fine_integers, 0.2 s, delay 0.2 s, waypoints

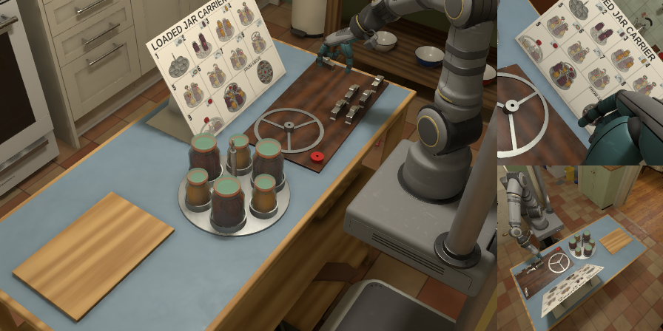R 404 -150 982, 0 1 -100, 98 18 0, 40, tips 12 4 104, 13 75 106, 5 36 62. Base. Camera -148 986 1816, 42 -59 -69, -81 -59 0
40417,-14964,98236,-20116,-24010,-163,3962,1223,360,10433,1251,7524,10563,517,3642,6229,0,0,0

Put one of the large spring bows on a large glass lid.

39739,-19152,88236,-21204,-23186,-19,4028,1223,392,10434,1255,7561,10560,519,3618,6177,5,-93,-1
